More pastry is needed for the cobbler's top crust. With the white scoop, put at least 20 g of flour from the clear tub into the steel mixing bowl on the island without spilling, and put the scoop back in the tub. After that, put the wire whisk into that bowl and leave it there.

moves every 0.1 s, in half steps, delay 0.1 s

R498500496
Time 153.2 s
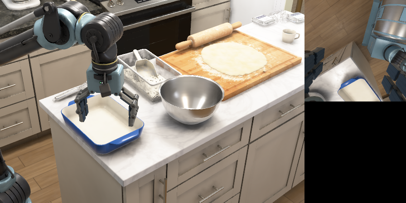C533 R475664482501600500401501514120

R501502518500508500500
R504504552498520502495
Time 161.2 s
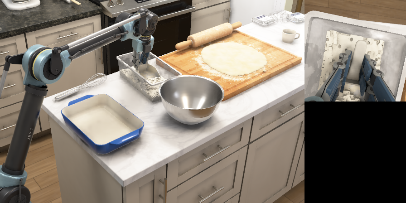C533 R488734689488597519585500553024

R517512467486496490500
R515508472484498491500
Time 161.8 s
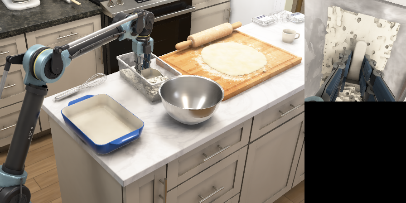C533 R492737682502600498583500556024

R492474508467500479500
R490462510467500477500
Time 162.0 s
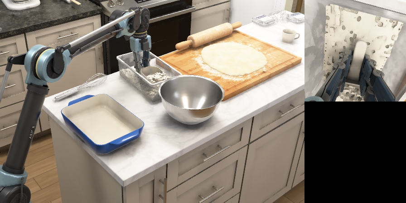C533 R491736683509599486583500555024

R492448510467500479500
R492440510469500481500
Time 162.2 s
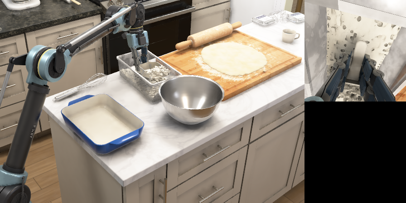C533 R490731684517595475583500555024

R494446506475500483500
R496458502482500487500
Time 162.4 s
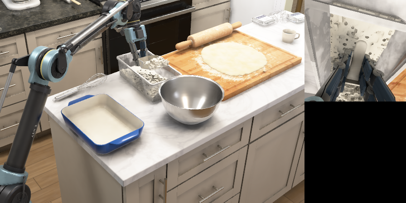C533 R490725686523591465583500555024

R498476500
hold
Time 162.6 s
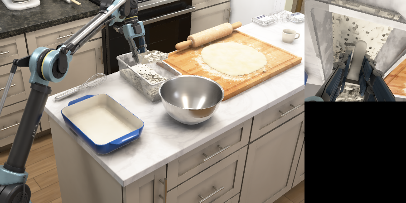C533 R489722686527588460583500555024

R498496498
hold
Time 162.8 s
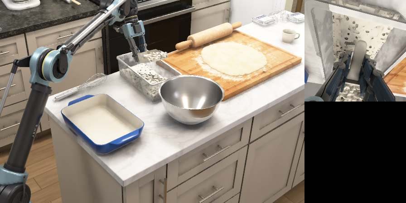C533 R489721686527588460583500555024

hold
hold
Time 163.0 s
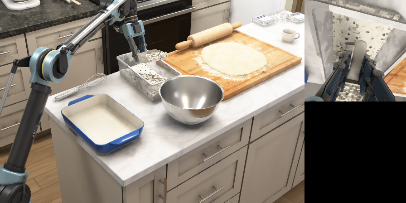C533 R489721686527588460583500555024

hold
hold
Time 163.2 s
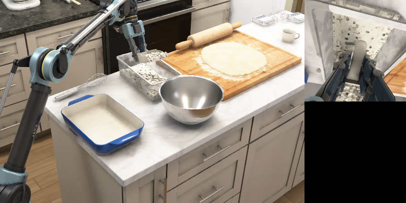C533 R489721686527588460583500555024

hold
R500496498498500498500
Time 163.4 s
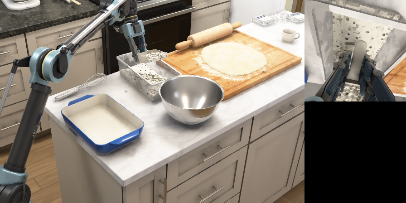C533 R489721686527588460583500555024

hold
hold
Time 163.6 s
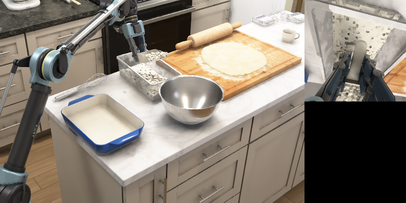C533 R489721686527587460583500555024

hold
hold
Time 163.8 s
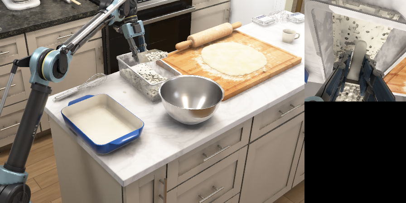C533 R489721686527587459583500555024

hold
R509482482504500504500
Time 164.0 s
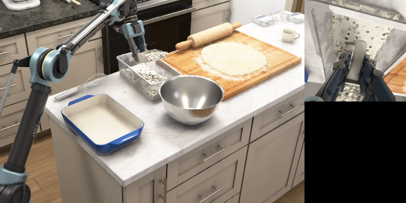C533 R489721686527587459583500555024

R521466463508500506500
R534452445514500510500
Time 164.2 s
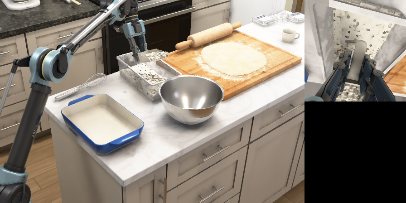C533 R490719684526588461583500555024

R542450437516500509500
R548454426516500509500
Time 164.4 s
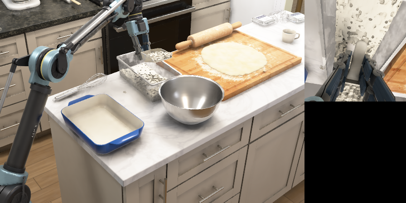C533 R494714678522591466583500555024

R550466422514500508500
R551478416512500508500
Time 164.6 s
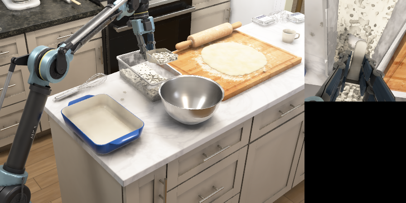C533 R500710671519594472583500555024

R551486414510500508500
R551488418514500510500
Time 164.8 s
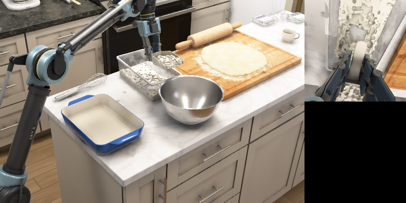C533 R506709662515596476583500556024

R548488424520500511500
R538484439524500515500
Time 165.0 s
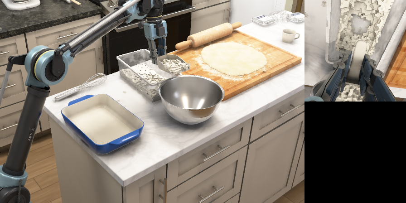C533 R511708654511598483583500556024

R525482457529500517500
R517482471529500519500
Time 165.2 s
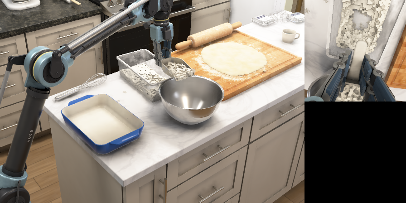C533 R515706648505600492583500556024

R513480478531500519500
R511482480531500519500
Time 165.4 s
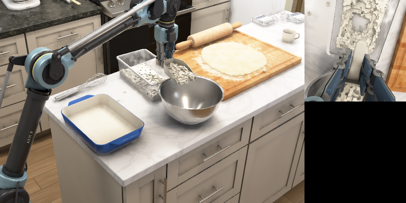C533 R517705646498600503583500556024

R511482478531500519500
R513484478531500521500
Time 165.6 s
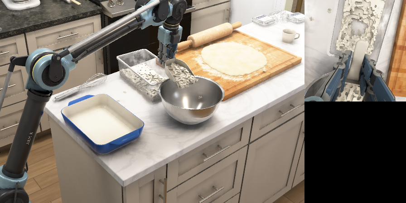C533 R518703644490598515583500556024

R515484476531500521500
R515486474531500521500
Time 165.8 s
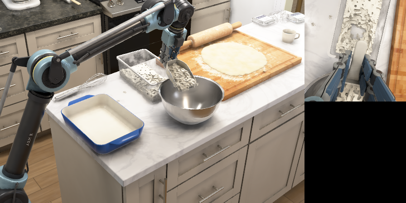C533 R519701642483595526583500556024

R517486469531500519500
R519488467531500519500
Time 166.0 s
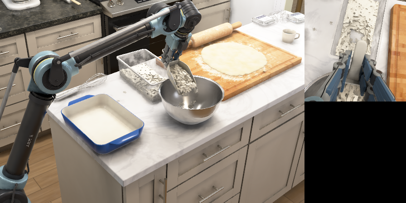C533 R521700639475590537583500556024

R519490467529500519500
R519492467529500521500
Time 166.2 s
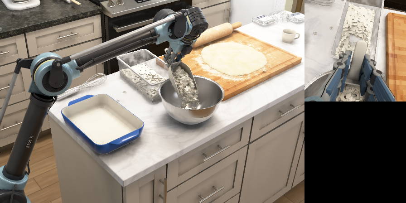C533 R523699636469583547583499555024

R519494467529500519500
R517496471522500515500
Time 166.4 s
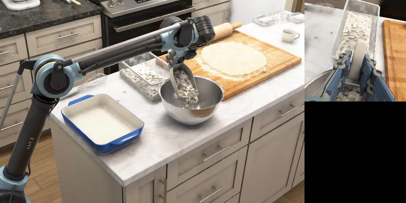C533 R525698633463575555583500555024

R513498478516498511500
hold
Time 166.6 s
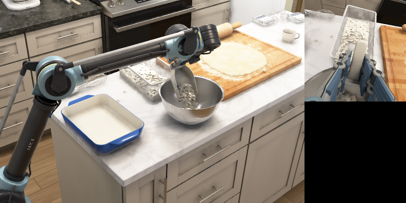C533 R527698630460568561583500555023

R502500494502500502500
hold
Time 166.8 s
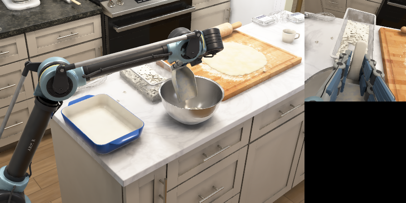C533 R528698629458566562583500556023

hold
hold
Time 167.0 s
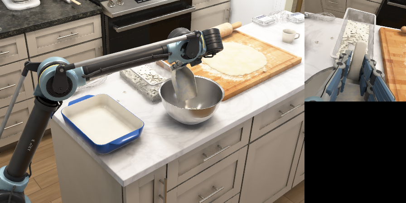C533 R528699629458566562583500556023

hold
R500498498502500500500
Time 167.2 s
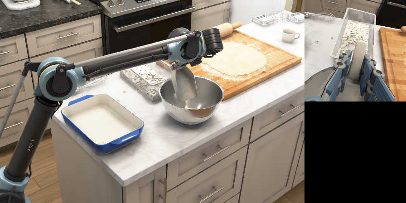C533 R528699629458566562583500556023

hold
hold
